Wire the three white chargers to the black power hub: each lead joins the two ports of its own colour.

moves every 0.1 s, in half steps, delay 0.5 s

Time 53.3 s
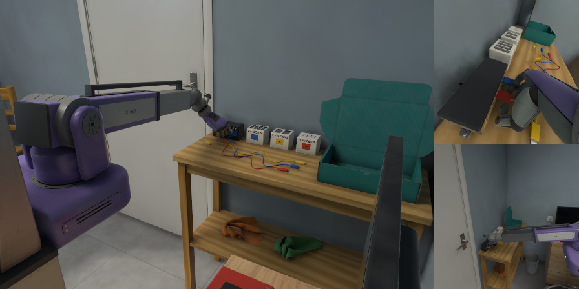C522 R505624590516591538583509444012t517526604i517570605m507536584r491531575l482532567e464574560

Rm500500501l500500501
R503500497l500500501
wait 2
R500490494
R499480490501498501500i499502501
R497478486503486500500i500499500
R496482484501474499500i500497499
R494486483501468499500
R493490484501464499500i500498499
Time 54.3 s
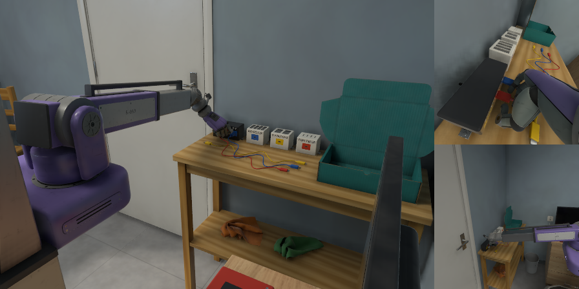C522 R505623590515591538583509444013t517526604i517572606m506536587r491532578l482532570e464573560

R492494483503460497500
R493496482501460496500
R494496480501460496500
R493496482501462499500
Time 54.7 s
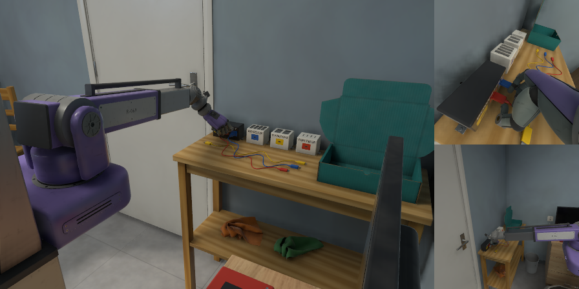C522 R504620587510591540590509457012t517526604i517570606m506536587r491532578l482532570e464570553

R493498482501462499500
R494500483503462497500
R494500483503460497500
R494500483500460497500
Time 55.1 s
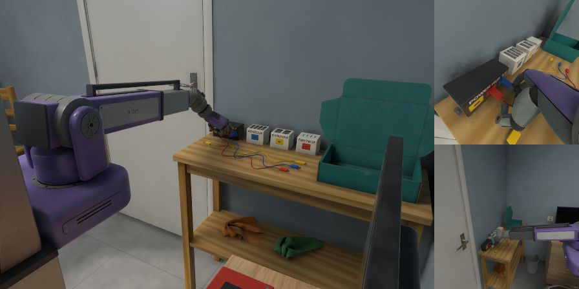C522 R502620584499591542599507488011t517526604i517569605m506536587r491532578l482532570e464570541

R492500483500462497500
R493500482501462499500
R493500482503460497500
R494500483503460497500
